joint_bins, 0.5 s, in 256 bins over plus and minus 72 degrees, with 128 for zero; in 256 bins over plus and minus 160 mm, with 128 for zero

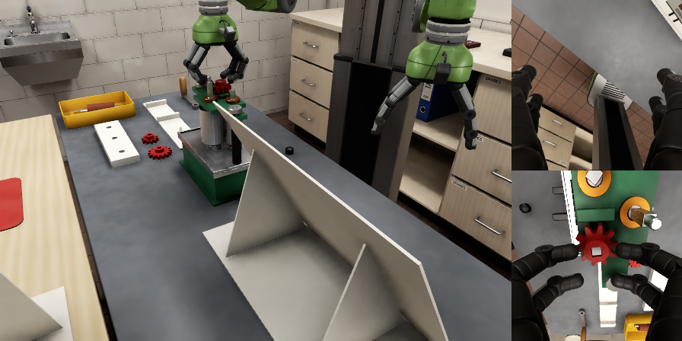R joints -12 -9 74 49 116 152 150, 509 -107 1061, 0 0 -100, 93 -36 0, 35, tips 18 -25 130, 18 26 130, -18 23 130, -18 -23 130. L joints 20 -20 80 56 113 156 -159, 455 337 1059, 0 0 -100, 32 -95 0, 126, tips 18 74 147, 18 -74 147, -18 -74 147, -18 74 147. Torso joints 836. Base. Camera 1094 508 1345, -65 -56 -52, -65 76 -1

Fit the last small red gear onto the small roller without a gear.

129 128 137 121 123 133 120 77 128 126 128 128 130 128 128 130 128 128 125 128 128 128 128 128 128 128 128 255 128 128 128 128 128 128 128 128 128 128 128 128 128 128 128 128
